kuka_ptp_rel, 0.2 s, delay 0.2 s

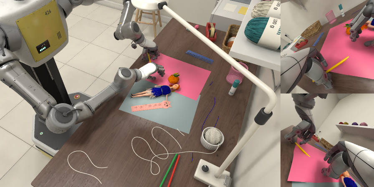R joints 55 17 -79 89 -12 -24 74, 587 244 27, 29 51 -81, 41 70 59, 23, tips 15 31 134, 25 71 135, 7 70 135, -11 71 132. L joints 33 76 -64 139 24 -90 113, 488 360 9, -1 0 -100, -80 -60 1, 13, tips 16 -30 122, 18 -72 123, 7 -46 80, -11 -44 71. Torso joints 607. Camera 904 -530 833, -31 58 -76, 88 48 0

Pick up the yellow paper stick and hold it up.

R: GRIP(35.1)
L: PTP_REL {A1 0.36, A2 0.48, A3 0.51, A4 0.55, A5 0.86, A6 -0.29, A7 -0.14}
L: GRIP(13.2)
